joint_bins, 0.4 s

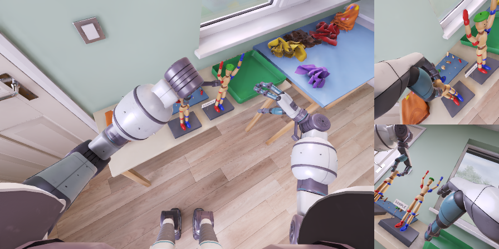R joints 9 21 21 89 116 -70 -88, 590 -353 897, 56 66 -50, 33 38 87, 119, tips 21 -14 152, 30 130 154, 6 130 154. L joints 41 20 -47 126 4 -112 60, 542 15 976, -2 1 -100, -98 -20 2, 21, tips 22 -36 153, 34 -78 154, 9 -77 154. Torso joints 546. Base. Camera 121 0 1507, 48 0 -88, 1 -100 0

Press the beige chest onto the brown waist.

128 128 128 128 128 128 128 255 128 128 128 128 128 128 128 128 128 128 128 128 128 128 129 128 13 128 128 128 128 128 128 128 128 128 128 128 128 128
